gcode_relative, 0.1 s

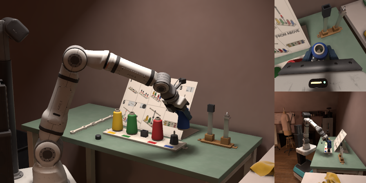R 655 -106 152, 63 17 -76, 27 -96 0, 49. Base. Camera -238 -1540 655, 41 89 -23, 91 -42 1

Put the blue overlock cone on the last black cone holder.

G91 G1 X-6.8 Y8.8 Z-1.4 A0.2 B-0.1 C2.0 S39.4
